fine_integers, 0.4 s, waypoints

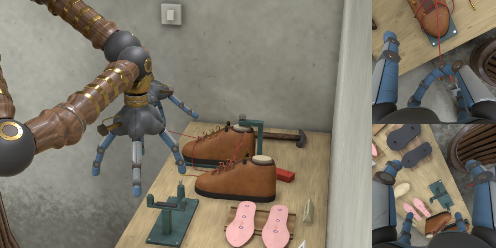R 467 -260 1074, 0 0 -100, 0 100 0, 195, tips 0 -110 179, 109 0 179, 0 109 179, -109 0 179. L 526 421 901, 31 -1 -95, 0 -100 1, 0, tips 0 7 163, 122 0 175, 0 -9 164, -120 0 176. Base. Camera 549 -1653 1790, 3 92 -39, 100 -3 -1
46728,-26022,107372,-11,-31403,-20,19540,0,-10962,17891,10943,2,17897,1,10941,17898,-10943,2,17897,52582,42093,90087,30875,27,4981,0,0,725,16303,12228,-12,17516,3,-868,16367,-11952,2,17593,0,0,0

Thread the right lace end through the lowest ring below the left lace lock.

46725,-26020,107375,-10,-31391,-8,19540,0,-10956,17894,10935,2,17900,1,10935,17900,-10935,2,17900,53373,44037,84879,31179,4247,4071,4,0,-761,14957,12861,-11,17038,4,1620,14055,-11916,2,17611,-2,-5,-3
